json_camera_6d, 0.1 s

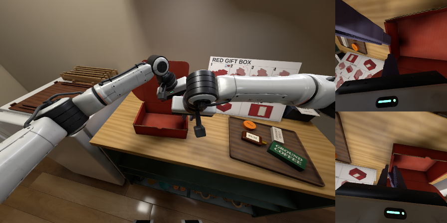R 88 26 486, 6 29 96, -99 -8 9, 19. L 90 -9 547, 48 56 67, -88 26 41, 0. Base. Head 0 43. Camera 459, 0 -73 -68
{"right": {"position": [0.088, 0.026, 0.486], "rotation": [-0.100, 0.954, -0.282, -0.993, -0.077, 0.090], "gripper": 0.019}, "left": {"position": [0.090, -0.009, 0.547], "rotation": [-0.056, 0.784, -0.618, -0.875, 0.259, 0.409], "gripper": 0.000}, "base": [0.000, 0.000, 0.000], "head": [-0.001, 0.759]}

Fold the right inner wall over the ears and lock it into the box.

{"right": {"position": [0.089, 0.025, 0.490], "rotation": [-0.102, 0.953, -0.284, -0.993, -0.081, 0.087], "gripper": 0.020}, "left": {"position": [0.085, 0.016, 0.571], "rotation": [-0.057, 0.771, -0.634, -0.901, 0.234, 0.365], "gripper": 0.000}, "base": [0.000, 0.000, 0.000], "head": [-0.001, 0.759]}
